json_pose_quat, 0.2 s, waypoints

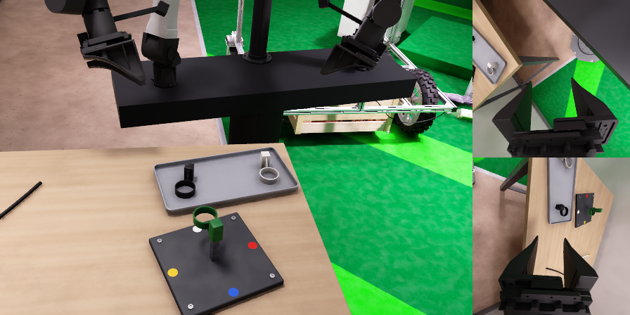R 308 -389 157, 61 19 -77, 79 -7 61, 49. L 266 59 121, 5 -42 -91, -73 60 -32, 75. Camera 1146 -479 597, -75 28 -61, 30 95 7
{"right": {"position": [0.308, -0.389, 0.157], "rotation": [0.160, 0.664, 0.665, 0.302], "gripper": 0.049}, "left": {"position": [0.266, 0.059, 0.121], "rotation": [0.063, 0.395, -0.893, 0.205], "gripper": 0.075}}

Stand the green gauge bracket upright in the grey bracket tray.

{"right": {"position": [0.397, -0.375, 0.157], "rotation": [0.237, 0.492, 0.792, 0.273], "gripper": 0.044}}
